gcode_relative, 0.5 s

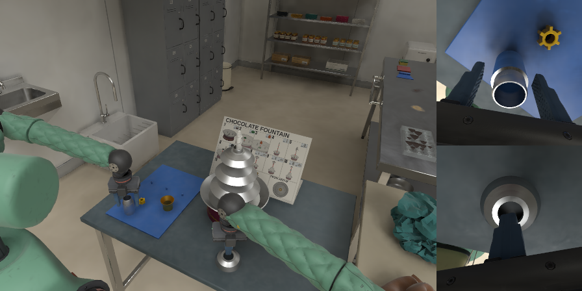R 540 -250 54, 2 1 -100, 50 -87 0, 0. L 547 205 58, 1 0 -100, 50 -87 1, 64. Base. Camera -51 -490 885, 76 37 -54, 46 -89 3

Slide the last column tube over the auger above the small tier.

T1 G91 G1 X0.0 Y0.0 Z0.0 A0.0 B0.0 C0.0 S0.4
T2 G91 G1 X0.0 Y-0.1 Z0.0 A0.0 B0.0 C0.0 S2.6
